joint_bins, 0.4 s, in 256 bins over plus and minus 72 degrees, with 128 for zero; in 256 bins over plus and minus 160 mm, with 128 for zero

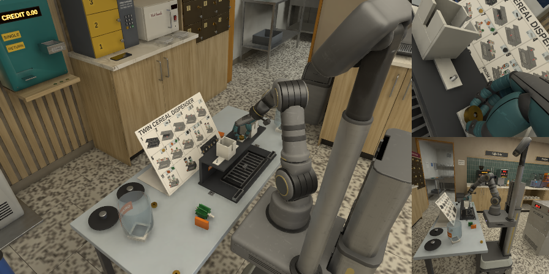R joints 32 17 -22 109 52 59 -108, 383 -239 157, -1 0 -100, 90 43 0, 15, tips 10 26 103, 20 54 105, 4 53 104. Torso joints 476. Base. Camera -108 693 887, 49 -66 -57, -81 -59 -1

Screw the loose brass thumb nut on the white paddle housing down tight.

116 112 127 147 124 87 174 0 128 124 132 128 129 129 128 130 129 128 128 128 128
